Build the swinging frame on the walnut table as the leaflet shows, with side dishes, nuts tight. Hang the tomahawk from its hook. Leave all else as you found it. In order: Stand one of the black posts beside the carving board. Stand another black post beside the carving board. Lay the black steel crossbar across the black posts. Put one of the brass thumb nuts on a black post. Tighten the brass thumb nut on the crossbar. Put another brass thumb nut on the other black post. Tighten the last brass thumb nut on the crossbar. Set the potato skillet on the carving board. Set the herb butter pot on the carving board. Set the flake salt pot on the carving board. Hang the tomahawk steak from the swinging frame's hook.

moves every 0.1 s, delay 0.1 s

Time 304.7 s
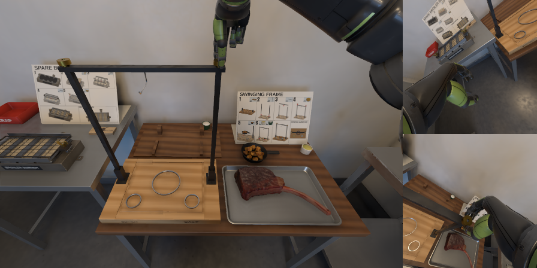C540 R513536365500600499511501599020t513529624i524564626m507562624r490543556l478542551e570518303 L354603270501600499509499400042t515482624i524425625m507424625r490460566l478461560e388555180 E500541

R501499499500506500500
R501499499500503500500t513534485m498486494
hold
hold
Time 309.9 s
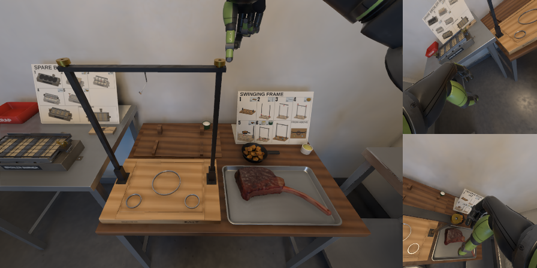C540 R523530361499600500532501595042t509479619i520536611m505535607r490538560l481533564e578515300 L354603270501600499509499400042t515482624i524425625m507424625r490460566l478461560e389555180 E500541

R538536500498500501500i500503503m500506506
R533540500497501501500
R530540498497501501500e532522494
R529540497498501501500e530521492
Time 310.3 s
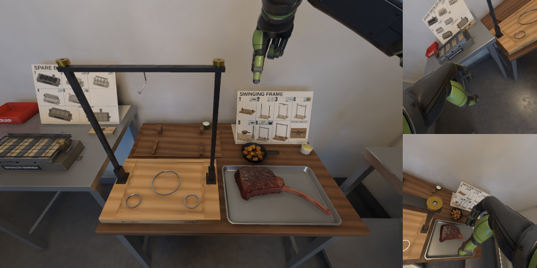C541 R538545360497600497532504595046t509479619i520538613m505542614r490538560l481533564e593525297 L354603270501600499509499400042t515482624i524425625m507424625r490460566l478461560e387555179 E500541

R530540496498501501500
R532540496498501500500
R532539496498501500500
R532539496497501501500
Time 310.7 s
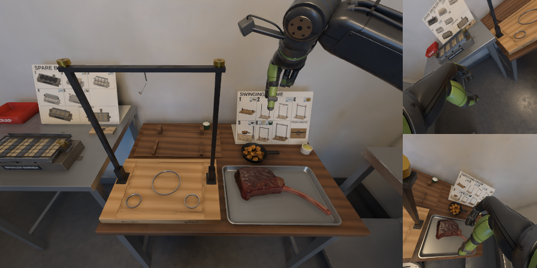C540 R551563358497600494534507594046t509479619i520538613m505543614r490538560l481533564e605535292 L354603270501600499509499400042t515482624i524425625m507424625r490460566l478461560e388555180 E500541

R532539496
R533539495498501500500
R534538495498501500500e521518481
R534537495498501501500e520515479
